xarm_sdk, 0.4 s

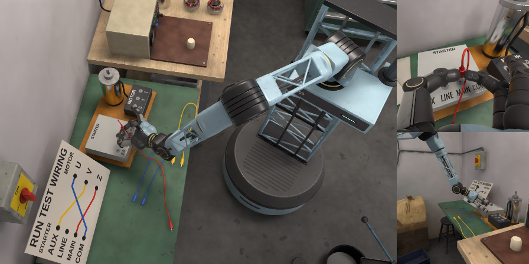R 594 -615 122, -3 -88 -48, -100 3 0, 6, tips 0 -17 158, 30 94 176, 0 12 161, -30 104 172. Base. Camera 1131 -17 1690, -40 -19 -90, -53 84 6
arm.set_servo_cartesian([594.2, -614.9, 121.6, 179.9, -61.4, -91.8])
arm.set_gripper_position(33)
arm.move_thumb(0.0, -17.4, 158.5)
arm.move_index(30.3, 93.6, 176.3)
arm.move_middle(0.0, 11.8, 160.7)
arm.move_ring(-30.3, 103.8, 172.5)
base.move(0.0, 0.0, 0.0)

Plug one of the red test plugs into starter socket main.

arm.set_servo_cartesian([595.9, -610.9, 112.7, 179.9, -61.4, -91.7])
arm.set_gripper_position(0)
arm.move_thumb(0.0, -10.4, 153.8)
arm.move_index(30.3, 93.9, 176.2)
arm.move_middle(0.0, 1.6, 154.6)
arm.move_ring(-30.3, 99.3, 174.2)
base.move(0.2, 0.0, 0.0)
